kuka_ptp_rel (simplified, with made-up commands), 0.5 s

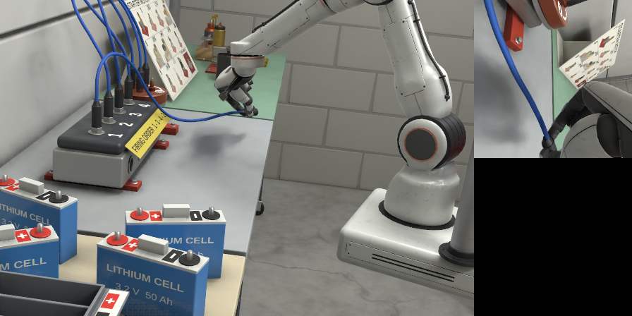R joints 12 22 106 -90 45 46, 642 -295 86, -20 -60 -78, 92 -38 5, 4, tips 21 49 174, 23 86 176, 9 64 89, -15 61 79, -31 60 72. Torso joints 530. Base. Camera -115 1384 592, 39 -86 -34, -89 -44 9

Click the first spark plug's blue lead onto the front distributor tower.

PTP_REL {A1 2.02, A2 -4.19, A3 -4.15, A4 12.00, A5 -5.08, A6 6.51}
GRIP(0.0)
SET_thumb({thumb_x -2.1, thumb_y -17.6, thumb_z 7.5})
SET_index({index_x -3.7, index_y 17.4, index_z 7.8})
SET_middle({middle_x 0.0, middle_y 0.9, middle_z -1.0})
SET_ring({ring_x 0.3, ring_y 0.5, ring_z -1.1})
SET_little({little_x -0.6, little_y 0.6, little_z -1.0})
